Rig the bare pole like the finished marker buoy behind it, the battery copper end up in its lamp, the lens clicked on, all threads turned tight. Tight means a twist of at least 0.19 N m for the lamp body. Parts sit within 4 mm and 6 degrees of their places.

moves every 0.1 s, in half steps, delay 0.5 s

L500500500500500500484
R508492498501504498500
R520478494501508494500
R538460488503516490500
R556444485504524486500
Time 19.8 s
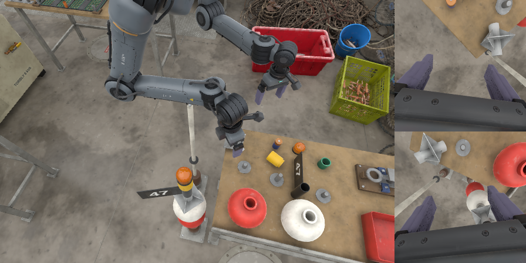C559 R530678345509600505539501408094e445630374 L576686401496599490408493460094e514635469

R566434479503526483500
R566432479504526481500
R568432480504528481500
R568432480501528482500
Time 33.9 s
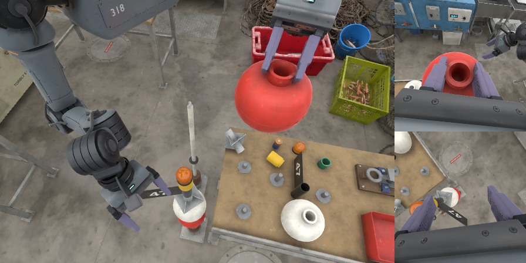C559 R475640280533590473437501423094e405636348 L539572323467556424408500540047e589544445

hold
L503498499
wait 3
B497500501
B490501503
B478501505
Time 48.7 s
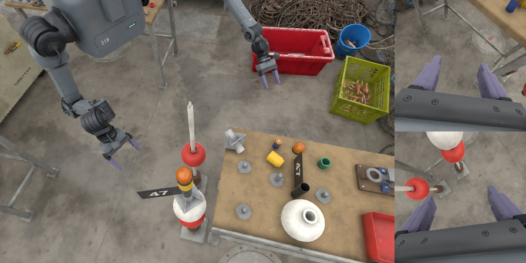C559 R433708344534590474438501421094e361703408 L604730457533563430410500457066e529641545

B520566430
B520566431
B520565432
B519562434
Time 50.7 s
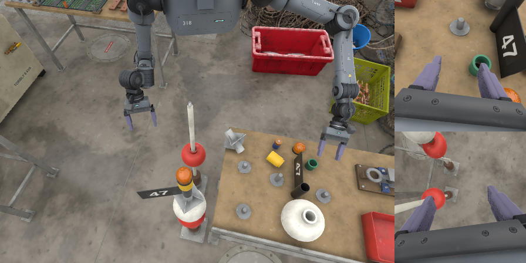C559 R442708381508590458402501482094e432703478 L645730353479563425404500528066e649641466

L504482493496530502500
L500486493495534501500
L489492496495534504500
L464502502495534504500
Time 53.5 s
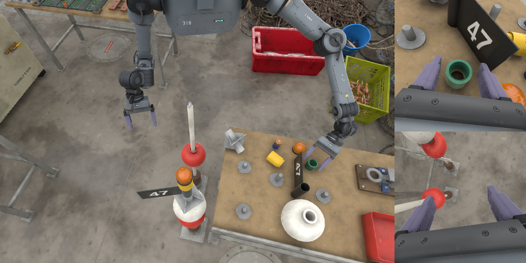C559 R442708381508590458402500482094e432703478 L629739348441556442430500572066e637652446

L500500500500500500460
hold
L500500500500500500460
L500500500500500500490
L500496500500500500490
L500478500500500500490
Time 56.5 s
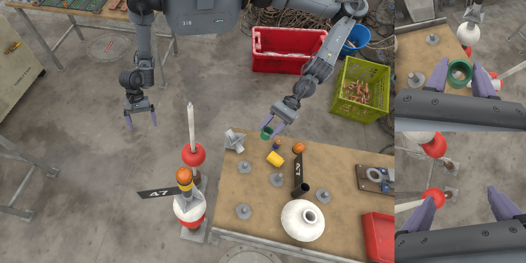C559 R442708381508590458402501482094e432703478 L566691363440556444432500573042e650630462

L407470537e464498436
L407470537
L407470537500502500500
L406470539
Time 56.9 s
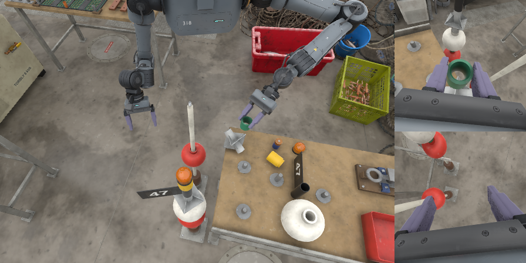C559 R442708381508590458402501482094e432703478 L545685371438556445433500574042e647631455

L406470536
L406470536e413476412
L410470537e404470419
L429478529
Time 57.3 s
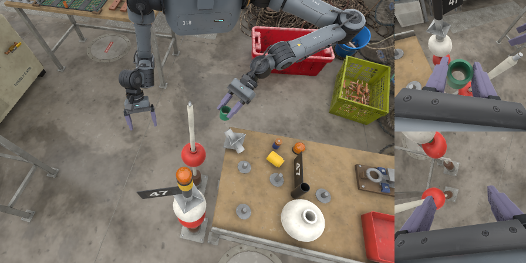C559 R442708381508590458402500482094e432703478 L524678379438556445433500575042e640632441

L448484520
L474492512500502500500
L492496505
L500500500
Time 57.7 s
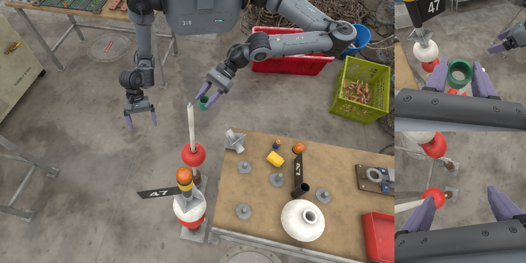C559 R442708381508590458402500482094e432703478 L503672387438556445434500575042e623630422

hold
L500504500
L500518500501500498500
L503536499
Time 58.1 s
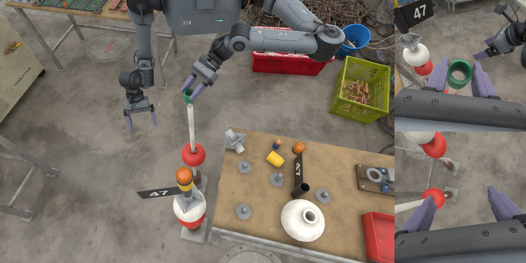C559 R442708381508590458402500482094e432703478 L491668391438556445434500575042e609626412

L503552499
L500566500500498500500
L500580500e514560520
L500588500
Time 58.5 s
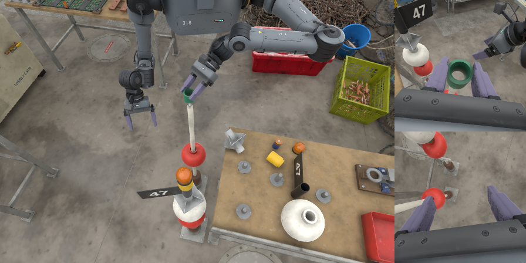C559 R442708381508590458402501482094e432703478 L491668392437556446435500576042e610626412

L502596501
L502600501
L502602501
L500602500
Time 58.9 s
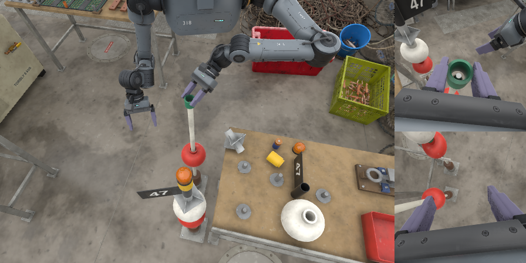C559 R442708381508590458402501482094e432703478 L491679391438557446434500575042e611636414

L500602500e483546516
L500602500e478542513
L500602500
L500602500
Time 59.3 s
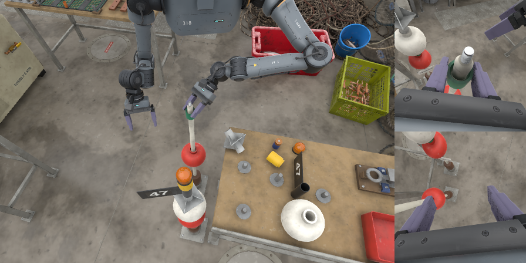C559 R442708381508590458402501482094e432703478 L491700391438557446434500575042e613650420

L501602503
L500602500
L500602500
L502602501
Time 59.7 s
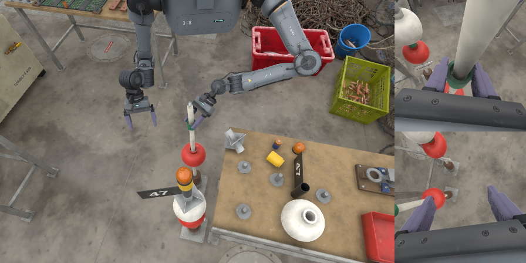C559 R442708381508590458402501482094e432703478 L491723391438557446434500575042e610660424

L502602501
L500600500
L499588502
L502574501
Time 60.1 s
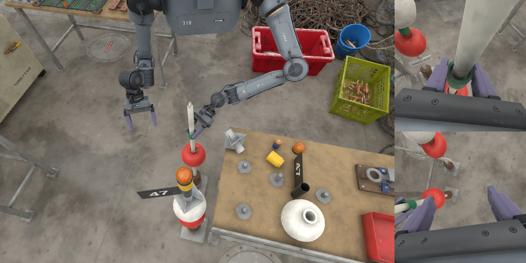C559 R442708381508590458402501482094e432703478 L491746391438557446434500575042e603671428

L502554501
L502536501
L500518500
L501506498
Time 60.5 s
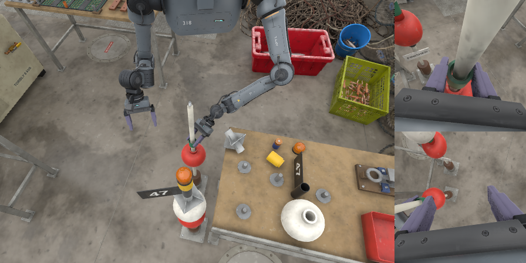C559 R442708381508590458402501482094e432703478 L491769391438557446434500575042e593681434

hold
hold
L502502501501500498531
hold
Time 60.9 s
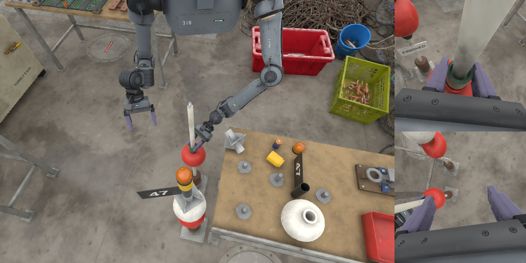C559 R442708381508590458402501482094e432703478 L491781392438557446434500575042e586687438

hold
hold
hold
hold
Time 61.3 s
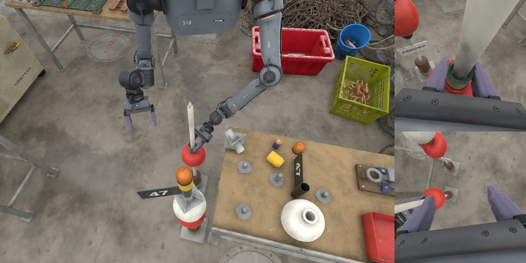C559 R442708381508590458402501482094e432703478 L491782391438556445434500575042e585688438

hold
hold
L502500504
L518494516e519494495
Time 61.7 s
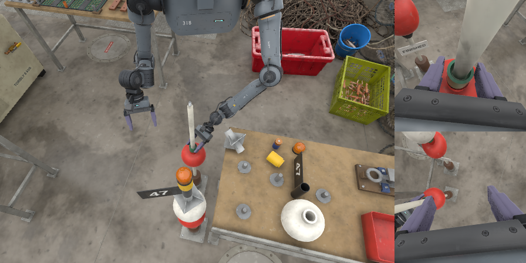C559 R442708381508590458402501482094e432703478 L491782391438557446434500575062e586687438

L537486532
L554466542
L556442550500500500504
L539418540
L516400524
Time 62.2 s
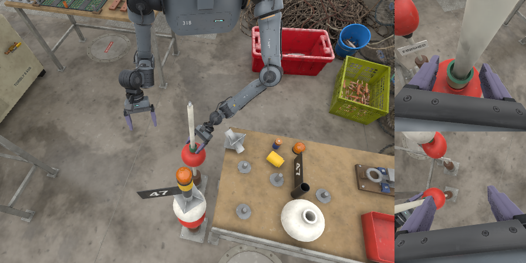C559 R442708381508590458402501482094e432703478 L491782392438557446434500575073e586687438

L505390515499500502500e553452483
L506390513e546452486
L511390504499498502500e546452490
L517392491499496502500e546450493
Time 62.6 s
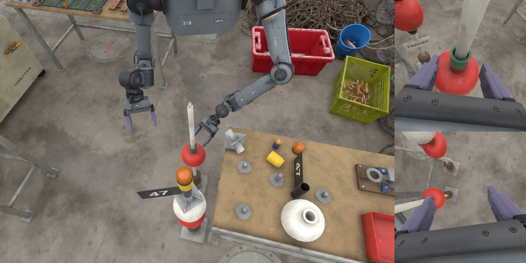C559 R442708381508590458402501482094e432703478 L501774401439557446434500575073e600683438

L525398471500492500500e546446493
L533406452500490500500e545440495
L541420436499488502500e543438495
L545432425499488502500
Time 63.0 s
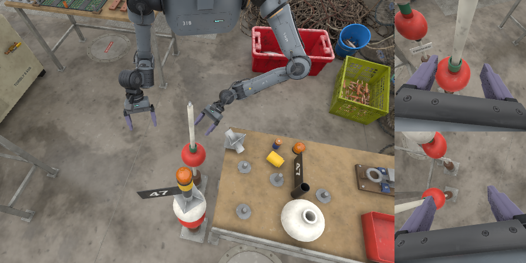C559 R442708381508590458402501482094e432703478 L504751406439557445434500575077e612672436

L550440418499486502500
L552444414499484502500
L556452415497482501500
L562458413497480501500e520460505
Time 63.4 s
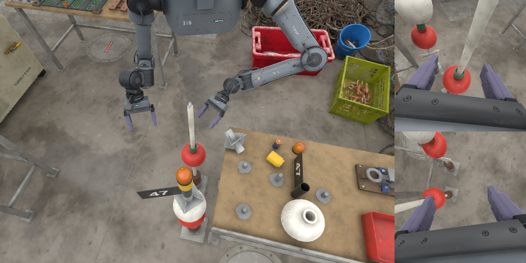C559 R442708381508590458402501482094e432703478 L510729400442557442430500571077e623660435

L567464412497478501500e516466505
L571470414496476502500e515472507
L575478414498474503500
L577484415499472502500
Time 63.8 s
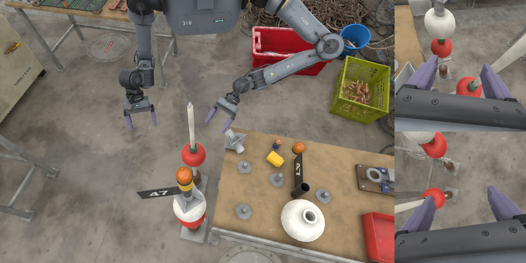C559 R442708381508590458402501482094e432703478 L521715383448555435422500563077e631648435

L578486414497472501500
L576488413497472501500
L575490414497474501500
L572490412496474500500e489494484
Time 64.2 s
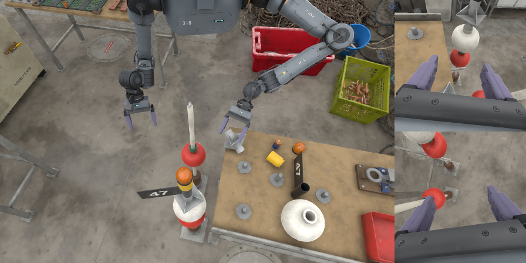C559 R442708381508590458402501482094e432703478 L536707364459553426413500549077e635640437

L572494412496474500500e485494479
L570494411497474501500
L571496410497474501500
L571498410498476499500
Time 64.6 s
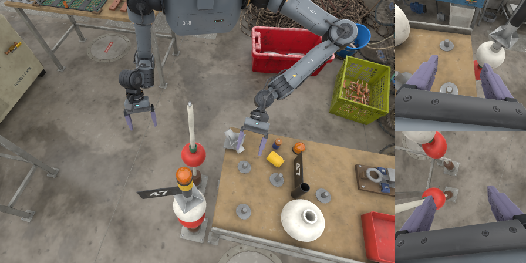C559 R442708381508590458402501482094e432703478 L554704345474552418405500530077e636638437

L570498411498476499500
L567496412497476501500
L570498411496476500500
L568498415497476498500
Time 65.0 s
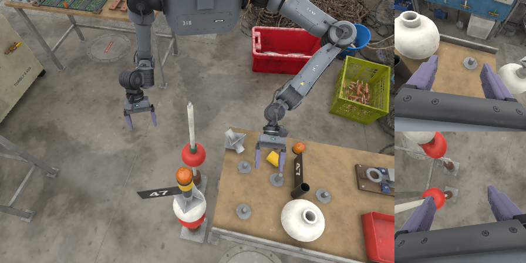C559 R442708381508590458402501482094e432703478 L570702326491549414401500511077e633637433

L554500430498480499500
L537500450498486499500
L520502475500492500500
hold
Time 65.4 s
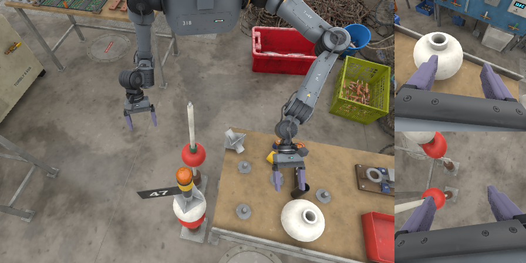C559 R442708381508590458402500482094e432703478 L586701306507548413400500492077e625639426

L500500500
hold
L501502498
L503516488498500499500
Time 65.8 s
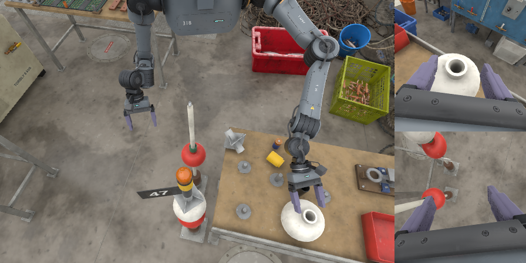C559 R442708381508590458402500482094e432703478 L599701291520546414403500477077e614641418

L503530476
L501536475
L502534480
L502522492
L501506498
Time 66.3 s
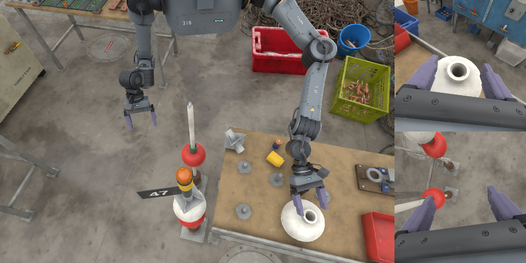C559 R442708381508590458402501482094e432703478 L600701290521546414403500476077e613642417

hold
hold
L500500500500500500460
L500500500500500500460
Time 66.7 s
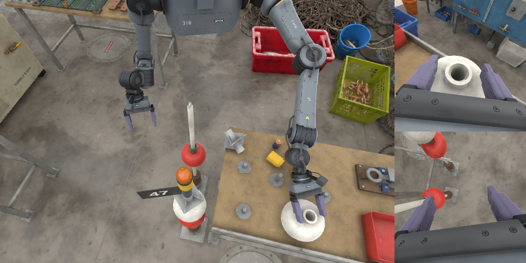C559 R442708381508590458402500482094e432703478 L601709285521546414403500476077e604646414

L500500500500500500460
hold
hold
L500500500500500500460
L500500500500500500460
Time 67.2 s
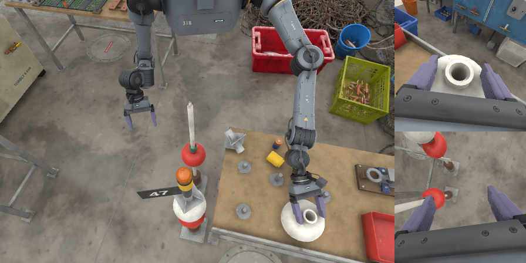C559 R442708381508590458402501482094e432703478 L601709285521546414403500476077e603647414

L500500500500500500490
L500496500500500500490
L500476500500500500490
L497450501
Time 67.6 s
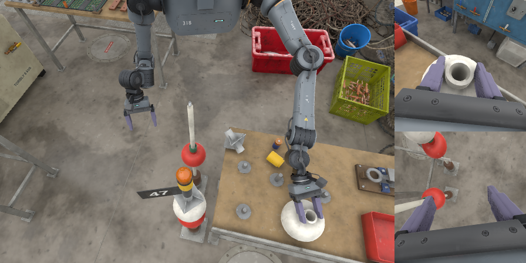C559 R442708381508590458402501482094e432703478 L601709285521546414403500476048e603647414

L484426511500506500500
L463414527500512500500
L443426545500518500500e563452524
L424444557500524500500
L418454563500526500500
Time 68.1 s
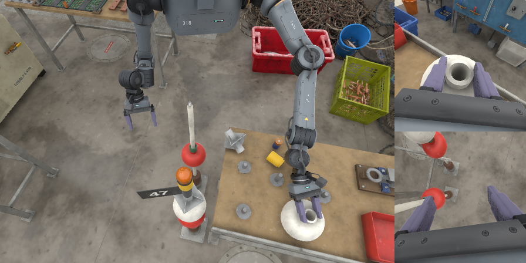C559 R442708381508590458402501482094e432703478 L601708285521546414403500476047e604646414

L418452563499526502500
L418452563499526502500
L418454563500528500500
L419452565498530499500
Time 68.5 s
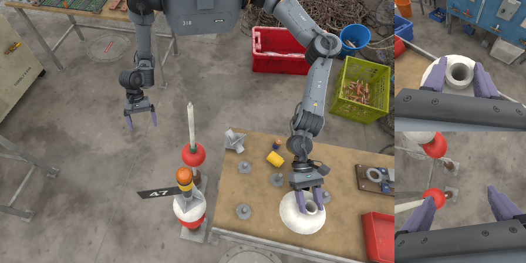C559 R442708381508590458402501482094e432703478 L593691291514546412401500484047e616636418

L420454571500532500500
L424456576500532500500
L427458578500532500500e523476521
L425462581499530502500e519480519
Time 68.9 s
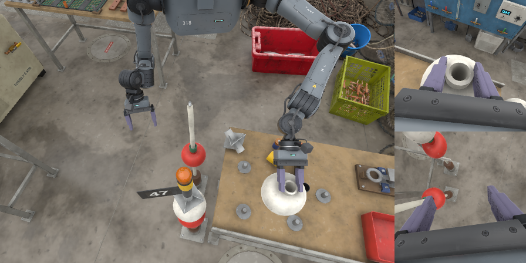C559 R442708381508590458402501482094e432703478 L575681304497546411400500503047e626631424

L427464582500530500500e514484515
L424464583500530500500e513482510
L428464580500530500500
L425464581500532500500
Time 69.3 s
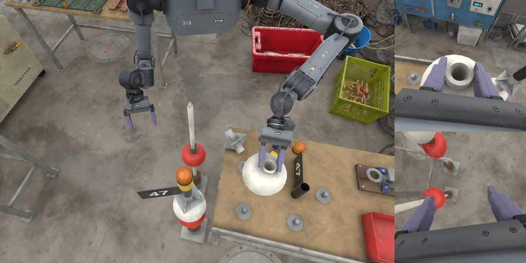C559 R442708381508590458402501482094e432703478 L557671319477546414403500526047e631627429

L425464581500532500500
L425462581499530502500
L427462582499530502500
L427462582500530500500e486476485
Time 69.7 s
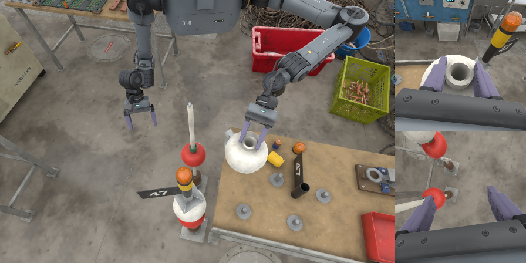C559 R442708381508590458402501482094e432703478 L541663337458546422412500547047e635622432

L428464580500530500500e483470482
L427464582500530500500
L429462583500530500500
L429464583500530500500
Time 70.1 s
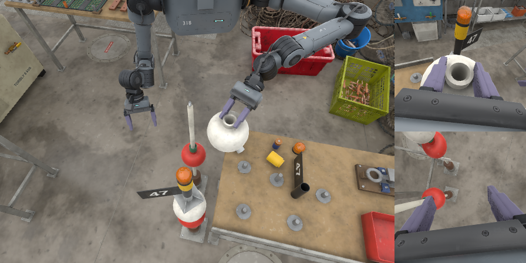C559 R442708381508590458402501482094e432703478 L525655355441546433425500566047e635619433

L432464578499530502500
L445470565499524502500
L461478549500516500500
L480488525500510500500
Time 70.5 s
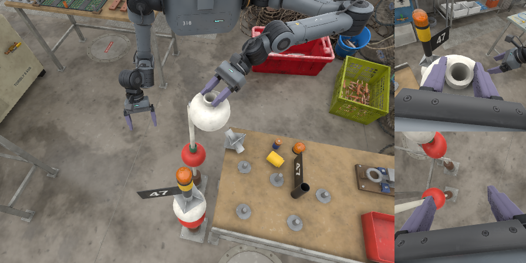C559 R442708381508590458402501482094e432703478 L508647373428546448442500581047e631614429

L494494506
hold
hold
L500518500
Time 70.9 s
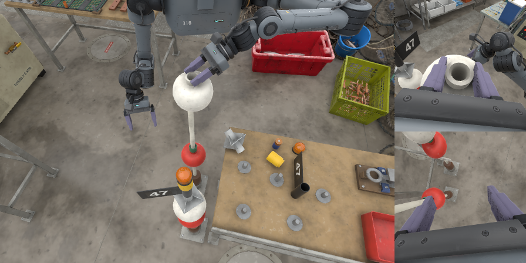C559 R442708381508590458402501482094e432703478 L493640389419546464460500592047e625610423

L498536499502500501500e499520497
L498554499e499528497
L501568498
L502580501
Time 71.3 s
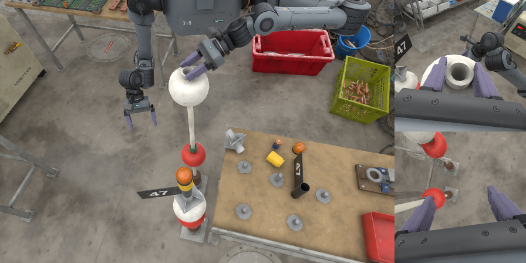C559 R442708381508590458402501482094e432703478 L491639393417546468464500593047e623609422

L502588501
L502598501
L502602501
L500604500e495564509
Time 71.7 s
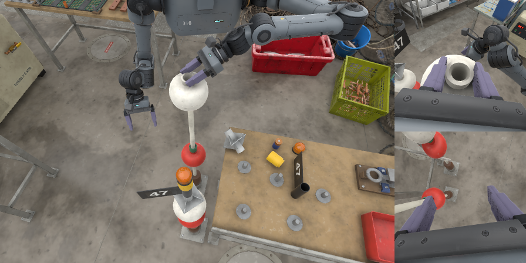C559 R442708381508590458402501482094e432704478 L490648392417546469464500593047e623613421

L500604500e494560510
L502604501e492564514
L502604501e490560513
L502604501e486556512
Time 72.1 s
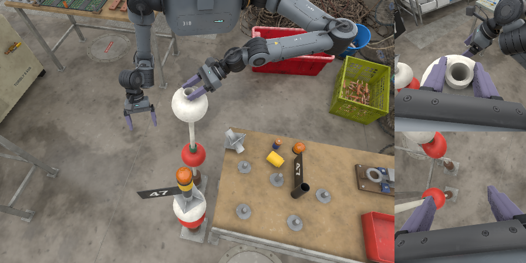C559 R442708381508590458402501482094e432704477 L490669393417546469464500593047e624627422

L500602500e483556513
L502602501e481552512
L502602501
L502602501
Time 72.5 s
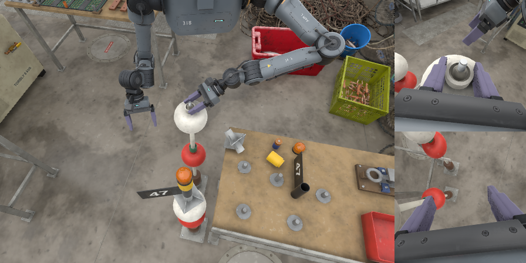C559 R442708381508590458402501482094e432703478 L490692393417546469464500593047e623642424

L500600500
L500590500
L502574501
L502554501
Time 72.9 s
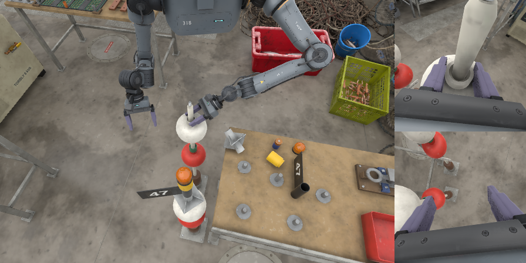C559 R442708381508590458402501482094e432703478 L490715393417546469464500593047e619654427

L503538499
L501518498
hold
hold
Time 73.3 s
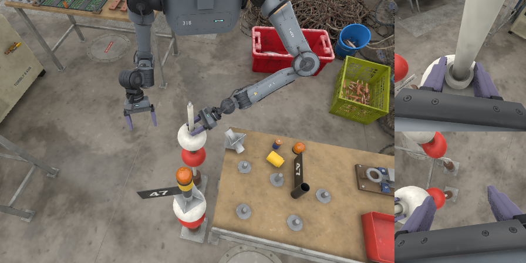C559 R442708381508590458402500482094e432703478 L490736393417545469465499593047e613665430

L500502500500498500531
hold
hold
hold
